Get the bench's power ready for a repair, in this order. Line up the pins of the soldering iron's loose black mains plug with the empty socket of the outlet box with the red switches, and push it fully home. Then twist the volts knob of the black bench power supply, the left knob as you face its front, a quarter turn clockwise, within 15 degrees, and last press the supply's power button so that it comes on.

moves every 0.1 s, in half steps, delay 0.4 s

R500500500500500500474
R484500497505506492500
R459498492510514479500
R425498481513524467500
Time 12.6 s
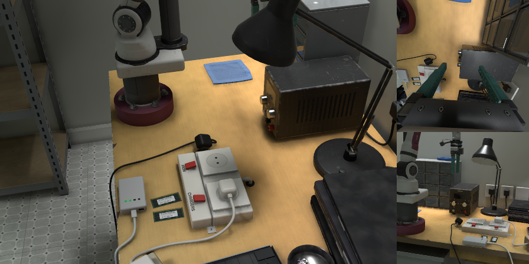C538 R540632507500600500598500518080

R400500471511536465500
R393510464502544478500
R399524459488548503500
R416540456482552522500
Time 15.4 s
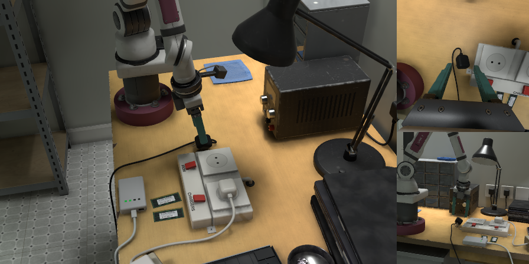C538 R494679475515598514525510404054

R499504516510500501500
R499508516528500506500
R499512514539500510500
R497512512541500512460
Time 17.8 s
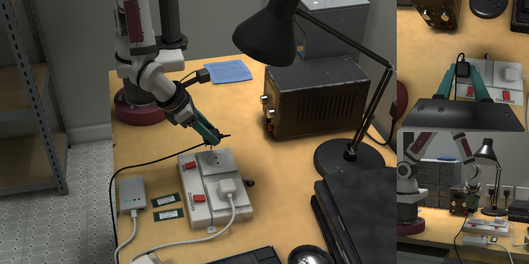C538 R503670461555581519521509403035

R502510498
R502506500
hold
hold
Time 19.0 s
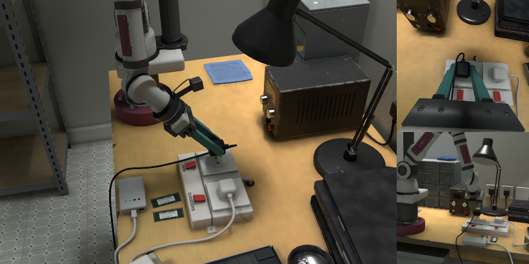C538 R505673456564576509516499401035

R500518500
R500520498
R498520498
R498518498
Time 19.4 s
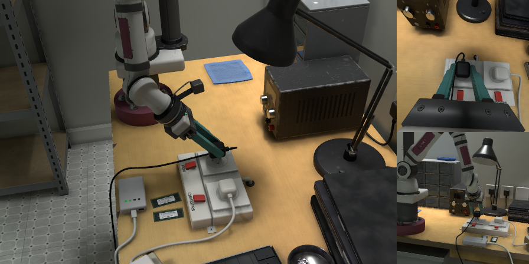C538 R505675455564577509516499401035

R498516498
R500516498
R500516498
hold
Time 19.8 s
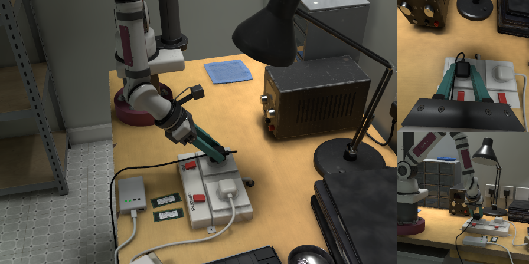C538 R505679456564576510516499401035

hold
hold
R500504498
R500498498
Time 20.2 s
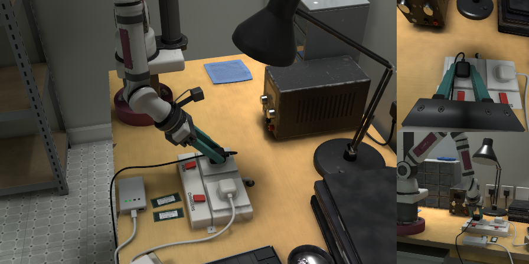C538 R505680456564576510516499401035

hold
hold
R498498498498500502512
hold
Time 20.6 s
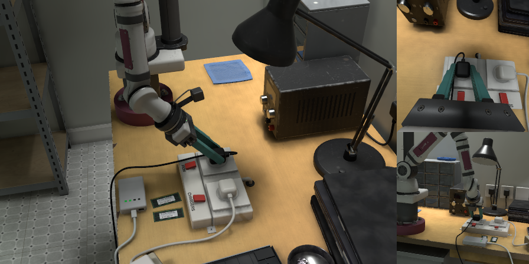C538 R505680456564576510516499401035

hold
hold
R498494500
R492474499500500500500
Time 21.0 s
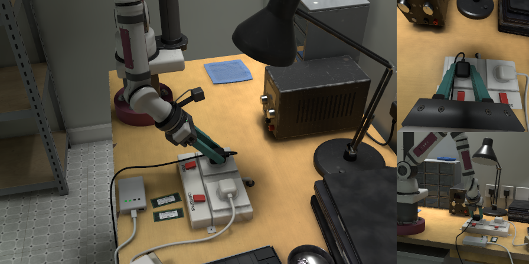C538 R505680456564576510516499401035

R490454505500500496500
R513454535506500478500
R546468570512500457500
R568490596513500443500
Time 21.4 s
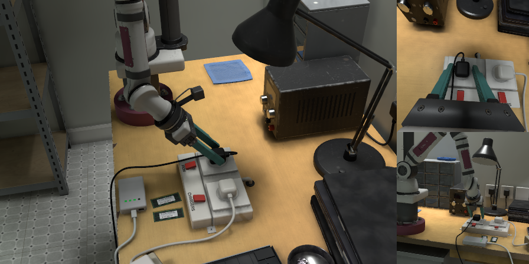C538 R505679456563577509516499401047

R575508609513500439500
R570516617511498439500
R560514620509498439500
R548510615509498443500
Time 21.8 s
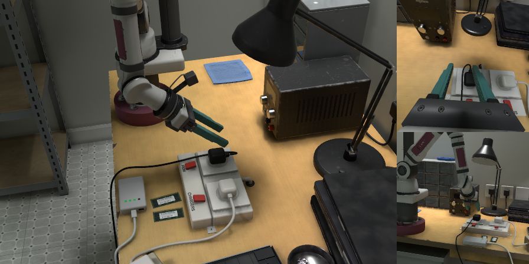C538 R510671465577562513516500401047

R539508604508498451500
R531506579505498462500
R525506552504500476500
R522504528503500488500
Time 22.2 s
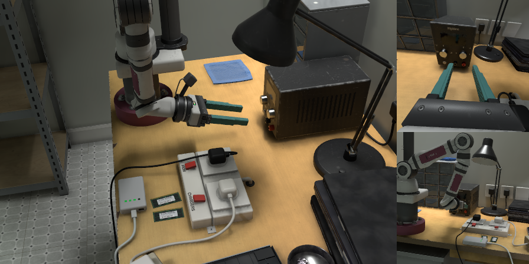C538 R523673489596524517517501402047

R517502514
hold
hold
R500500500
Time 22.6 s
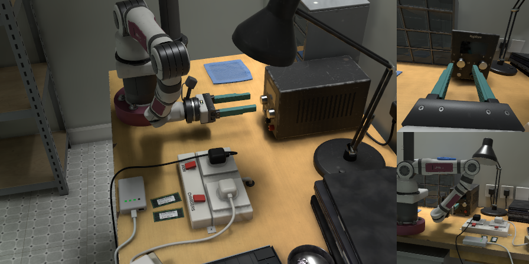C538 R530674503598500518518500402047

hold
R502500500
R510500503
R520502506
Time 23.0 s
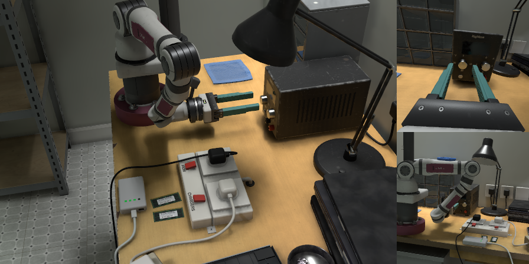C538 R531674504598499518518500402047

R524502506
R524500504
R520500502
R512500501
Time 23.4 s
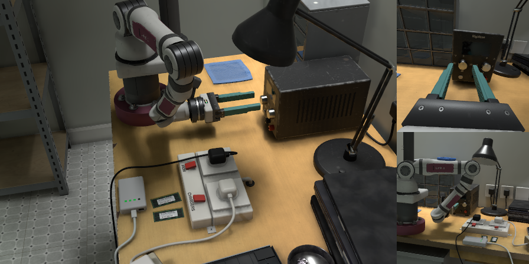C538 R533674505598500518518500402047

R506500501
hold
R500500500
R500500500498500500460
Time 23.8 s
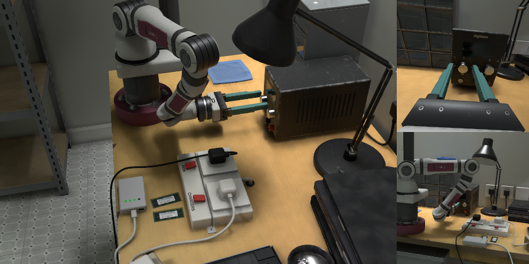C538 R537675506598499518518500402047

R500500500498500500460
R500500500500500500460
R500500500500500500460
hold
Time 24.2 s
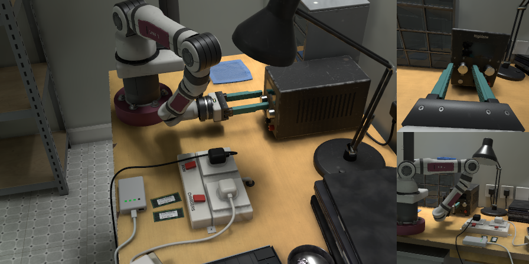C538 R538675506598500518518500402047

hold
R500500502506500503500
R500500500528500506500
R500500500555500511500
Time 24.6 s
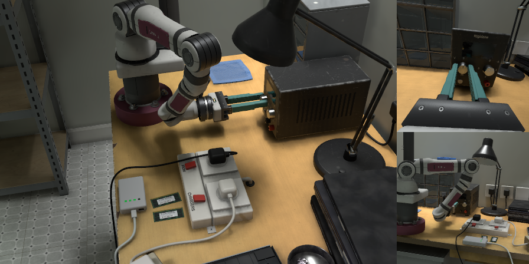C538 R538675506598500518518500402025

R500500502577500513500
R500500502589500516500
R500500502597498519500
R500500502603498519500
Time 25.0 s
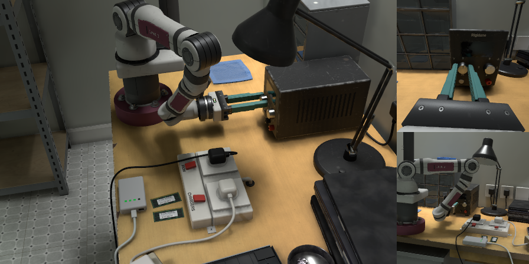C538 R538675505598500518518513402025

R500500502601500517500
R500500502595500516500
R500500502583498515500
R500498502571498512500
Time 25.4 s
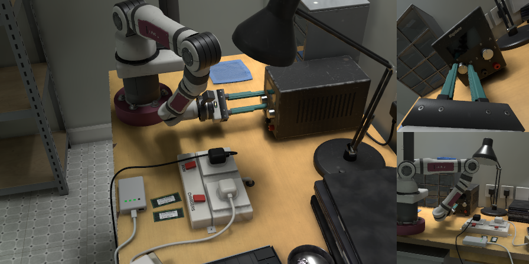C538 R538675505598500518513571430025

R500498502543498508500
hold
R500498502502500500500
hold
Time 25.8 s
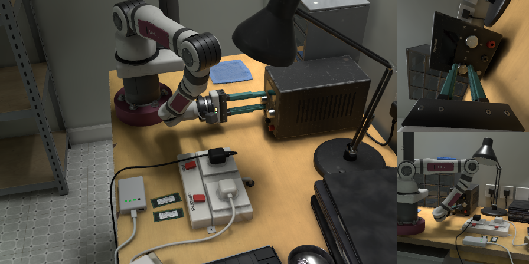C538 R538675505598500518503599487025

hold
R500498502500498500511
hold
hold
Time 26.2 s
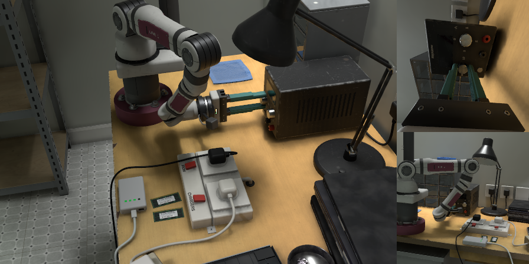C538 R538675505598500518500600500025

hold
R496500500
R478502498500500502500
R462506495501498506464
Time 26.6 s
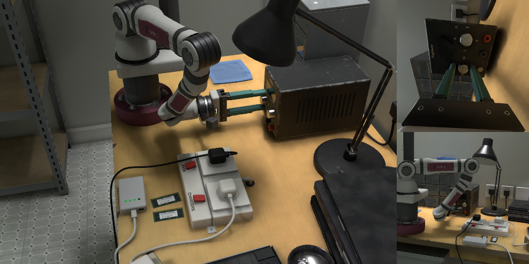C538 R538675506598500519500600500036

R468514497505492514500
R486524501508488525500
R496528504509486531500
R498530504509486533500
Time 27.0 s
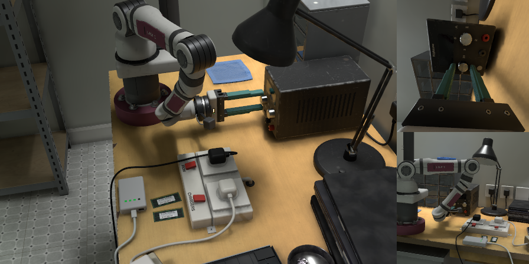C538 R535675505598501519499600500036

R497528506509486533500
R497528506509486533500
R499528506507486533500
R501526506507488531500
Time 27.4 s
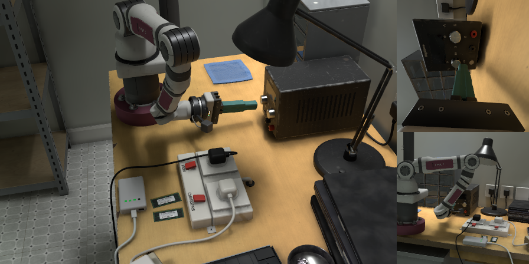C538 R532680505595516527482598505000

R514518505506492521500
R524508506503496510500
R524502504
R516500503
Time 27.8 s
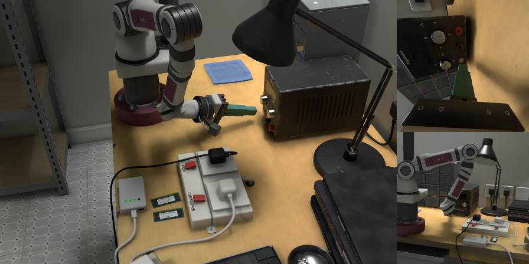C538 R531686507586535538459591507000

R510500501500500500500
R508500501
R508500501
hold
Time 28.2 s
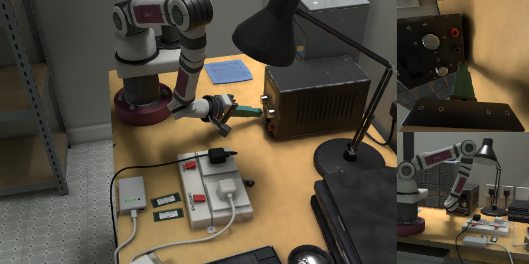C538 R535687508582540541453588508000

hold
R482494496
R461486488
R452466478
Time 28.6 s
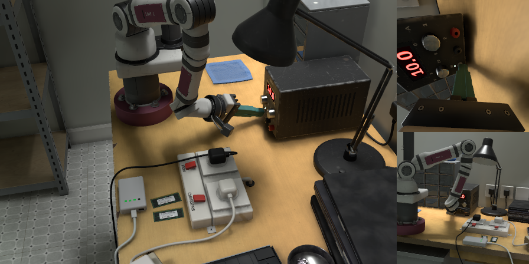C538 R536687508582541541452588508000

R457448468500500500540
R468450471500498500540
R480464480500498500540
R491482489500500500540
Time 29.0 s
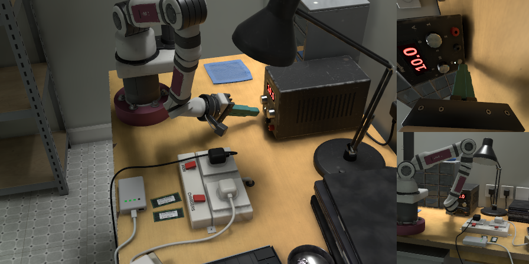C538 R531685506582541541453588508000

R496494496500500500540
R500498500500500500539
hold
hold
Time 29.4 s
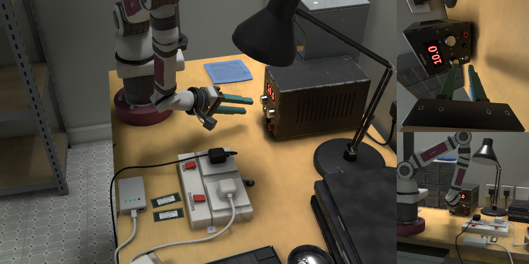C538 R526676501582541541452587508034

hold
hold
hold
hold
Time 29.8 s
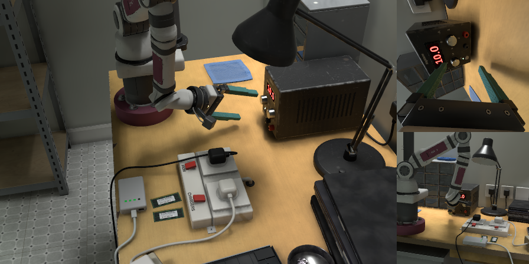C538 R525676501582541541452587508080

hold
hold
hold
hold
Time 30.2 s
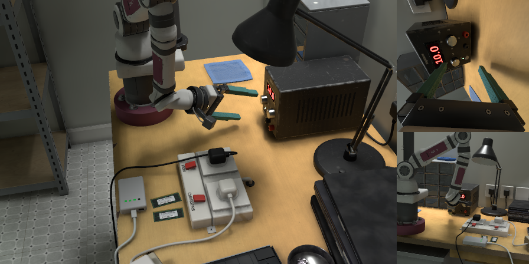C538 R525676501582541541452587508080

hold
hold
hold
hold
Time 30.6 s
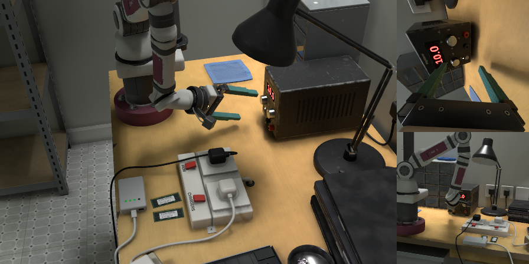C538 R525676501582541541452587508080

hold
hold
hold
hold
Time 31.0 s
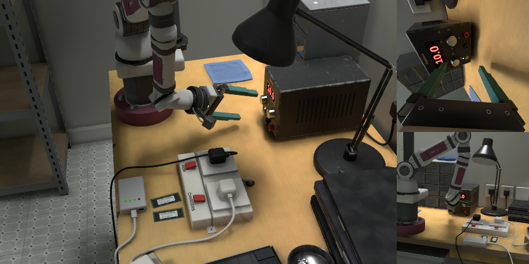C538 R525676501582541541452587508080

hold
hold
hold
hold
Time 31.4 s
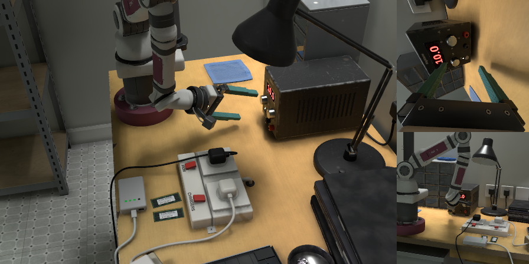C538 R525676501582541541452587508080

done
